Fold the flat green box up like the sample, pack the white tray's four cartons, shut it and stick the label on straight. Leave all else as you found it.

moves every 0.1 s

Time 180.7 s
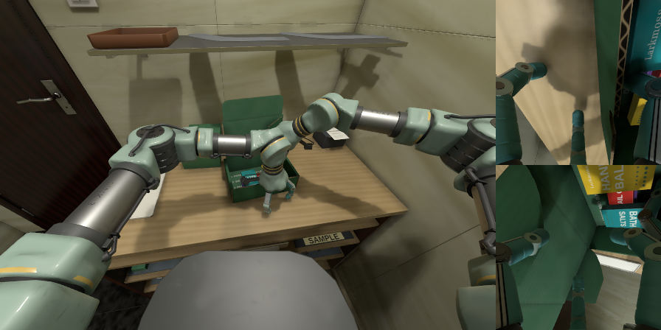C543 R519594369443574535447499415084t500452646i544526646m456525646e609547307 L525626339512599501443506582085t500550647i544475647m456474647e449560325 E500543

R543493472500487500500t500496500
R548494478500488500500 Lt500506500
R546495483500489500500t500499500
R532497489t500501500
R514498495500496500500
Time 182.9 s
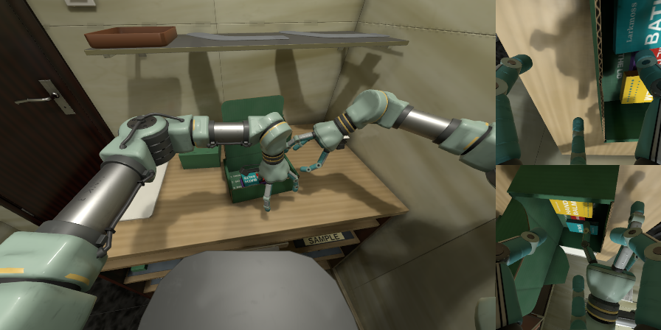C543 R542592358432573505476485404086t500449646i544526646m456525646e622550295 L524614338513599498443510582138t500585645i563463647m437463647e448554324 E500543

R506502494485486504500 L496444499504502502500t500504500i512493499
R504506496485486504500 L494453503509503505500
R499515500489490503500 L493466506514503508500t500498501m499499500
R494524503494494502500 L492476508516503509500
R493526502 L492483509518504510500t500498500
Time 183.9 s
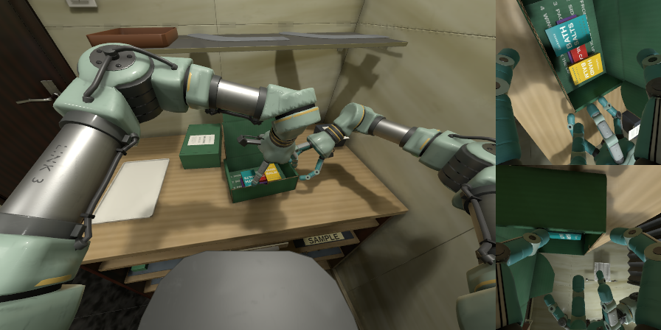C543 R542604359429568483494470405083t500453645i544526646m456525646e612558305 L517590348490589544457456579142t500582646i571459646m429459646e454524319 E500543

R499511497497500498500 L491487510517504510500
Rt500494502 L492487510517504510500
R499510496t500493502 L492487509518504509500
Rt500492502 L491487509518504510500
Rt500491502 L490485510518504510500
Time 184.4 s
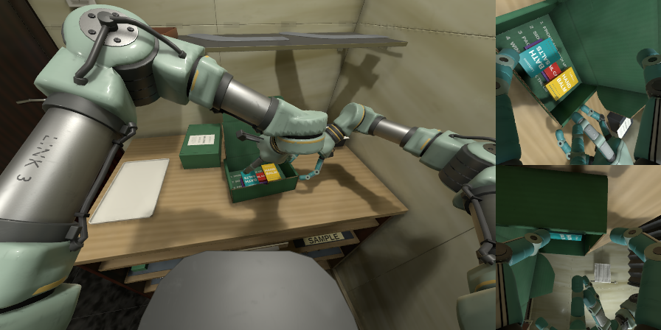C543 R542604359429569483494470405083t500453646i544526646m455524646e612558305 L514584352482573566470432567142t500582647i571459646m428457646e459515314 E500543

Rt500490501 L490484513518504510500
Rt500489501 L489482516518503509500m503506502
Rt500488501m504503500 L487478520518502509500m505508504
Rt500487501m508507501 L486469528515501507500m507515506
Rt500486501m511510501 L485462536512500504500m509521509
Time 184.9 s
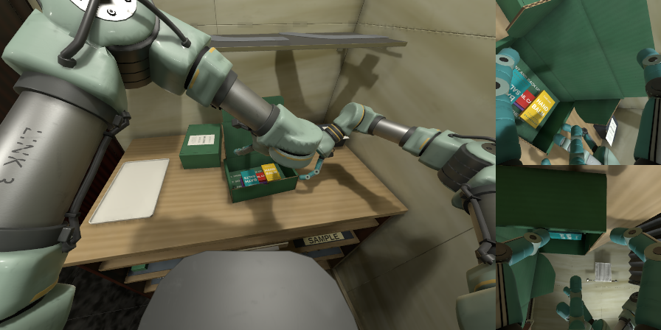C543 R542604359429568483493469405084t500453646i544526646m453522646e612558305 L509574361478549584487413547142t500582646i571459646m427453644e463507309 E500543

Rt500486501m504504500 L486470540506499502500m503508503
Rm500500501 L487482541503499501500m500499500
Rt500486500m499499500 L488497539m498497499
Rt500486500m499499500 L491506533
Rt500485500 L494513521m499499499
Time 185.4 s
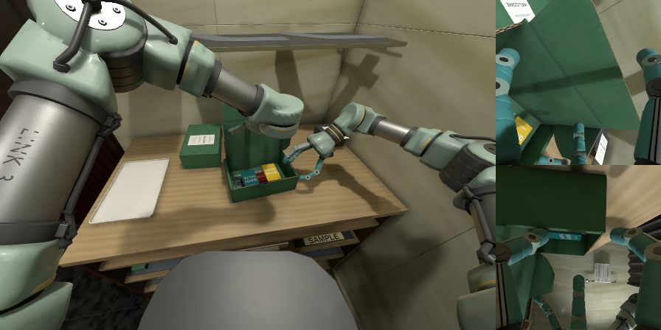C543 R542604359429569483494470405084t500452646i544526646m456526647e613558305 L503568380476544587489410542142t500582647i571459646m429460647e457509311 E500543

Rt500484501 L497516510
L499515501
Rt500483500 L500510497
Rt500483500 L501506492
L502505488
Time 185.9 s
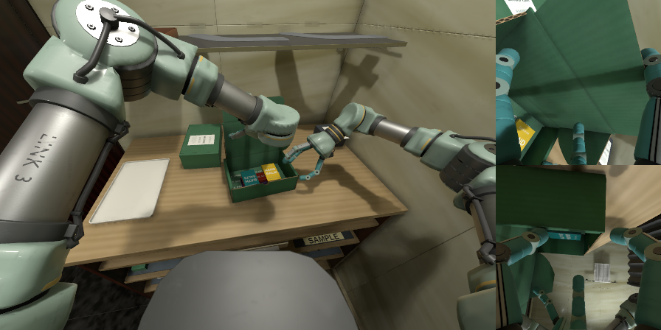C543 R542604359429569483494470405084t500451646i544526646m456526647e613558305 L503573380476543587489410542142t500583646i571459646m429459646e458513314 E500543

L503506484
L504508482
L504510481t500496502
L504513480t500493503
L504517480t500490504
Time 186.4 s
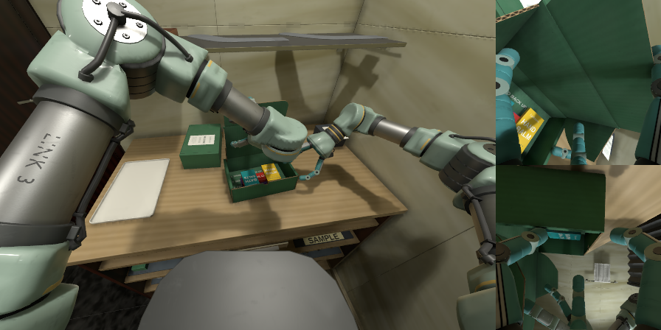C543 R542604359429569483494470405085t500450646i544526646m456526647e612558306 L506576372477542588489409541142t500591642i571459646m429459646e461511313 E500543

L504521480498500500500t500487506
L504526481495500500500t500483507
Rt500485500 L503529481492500499500t500478510
Rt500486500 L501531480488500498500t500473512
L500525479486500496500t500476510
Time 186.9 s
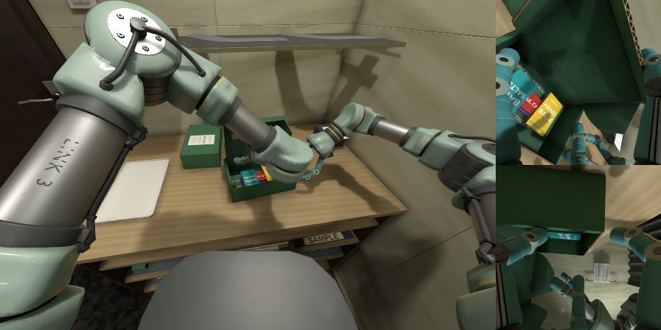C543 R542604359429569483494470405084t500451646i544526646m456526647e612558306 L508586362478549584487413547142t500580647i571459646m429459646e465514314 E500543

L500518479484500496500t500484505
L500517481483500496500t500487504e486508507
L500516487483499496500t500491502
L499515491485499496500t500494501
Rt500485501 L498512496489499497500t500496501
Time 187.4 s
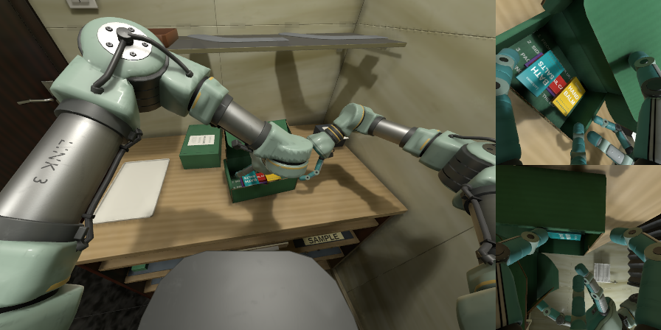C543 R542604359429569483494470405084t500451646i544526646m456526647e612558305 L509592354481566572483425564142t500574649i571459646m429459646e460518316 E500543

L498508499t500497500
L499504501t500499500
Lt500501500
hold
Lt500501500
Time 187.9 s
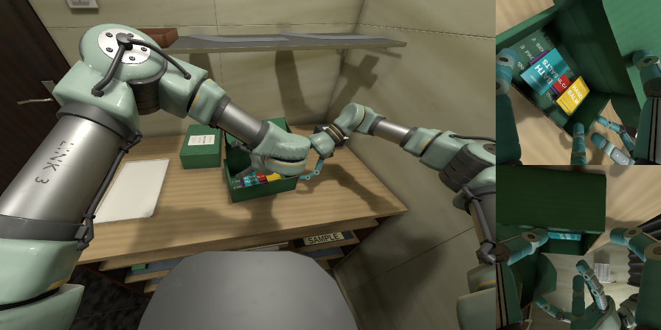C543 R542604359429569483494470405084t500451646i544526646m456526647e612558305 L509594354481570569482428567142t500579648i571459646m429459646e459519317 E500543

hold
Lt500499500
L499500500499500499500t500499500
R500510498t500494501i497498500m503498500 Lt500497499i496502500m504502500
R506503497t500501501i496497500m504497500 L497494500t500489499i489506500m511506500
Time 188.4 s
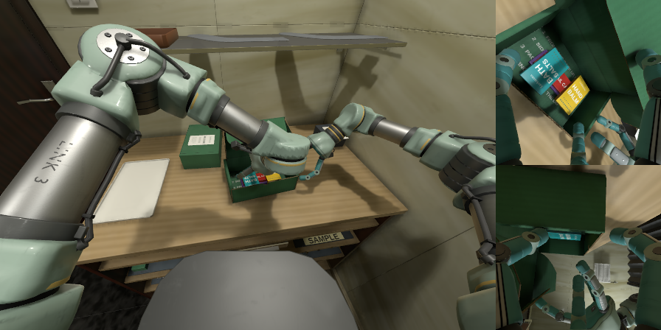C543 R542604359429569483494470405082t500451646i543525646m457525647e612558305 L509594354482570569482429568142t500581646i569460647m431461647e458519317 E500543

R514494496t500503500i496497500m504497500 L495487499t500488500i489506500m511506500
R521480494t500504500i496497500m504497499 L493478497t500487501i490506500m510506500
R522463491t500505499i496498498m504498497 L492473494499500500500t500491501i490506500m510506500
R518451489t500505498i496498497m504498497e508473492 L490468493t500493500i490506500m510506500
R513447489t500503500i497498500m505498499 L488465494498500499500t500494500i490506500m510506500
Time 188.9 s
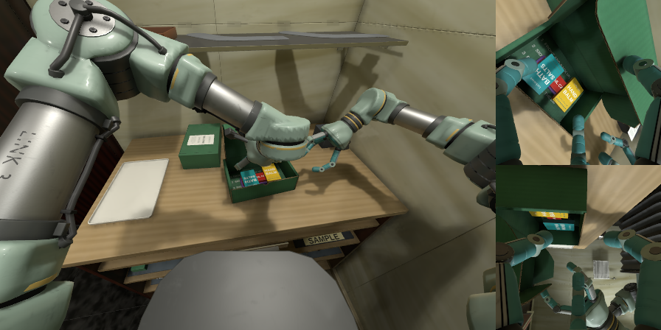C543 R550594355430569481493467406070t500456646i537521645m463521644e616551300 L506585352482571568482429568111t500567647i554469647m447469647e453512313 E500543

R507447494504500498500t500508499i490494499m511494497 L486465496498500496500t500502500i490506500m510506500
R502449499510500496500t500501500i497498500m502499500 L484465498498500493500t500508500i490506500m510506500
R496456504517500494500t500505498i493496497m506496498 L480467499499500490500t500508500i490506500m511506500
R491465508521500493500t500507498i491495496m507495498 L477469500499500486500t500503500i494504500m505503500
R487472510523499492500t500508498m509495497 L475471502499501483500t500485500i494504499m506503499
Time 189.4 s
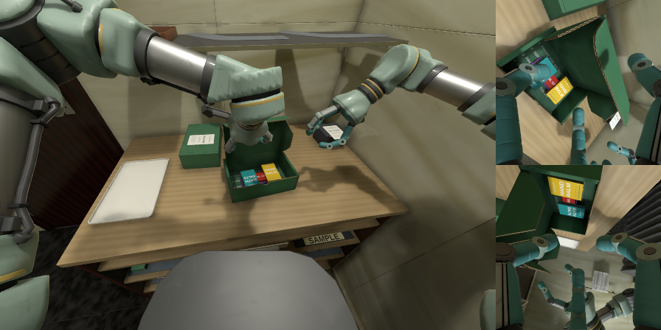C543 R551571357436577497491490401048t500465644i527515642m473515642e619538296 L498568351493574566472435570092t500572647i540477647m461477647e436506309 E500543

R485476512524499492500t500495499i507504501m493504501 L474474503498501482500t500489500i498501500m502501500
R484477513525499492500t500492500 L473475505498501482500t500484500i496502500m503502500
R485478513525500492500 L473476507498501483500t500485500
R486478514525500492500 L476481514499501486500t500486500
R485479515525500492500 L479488521499500489500t500489500
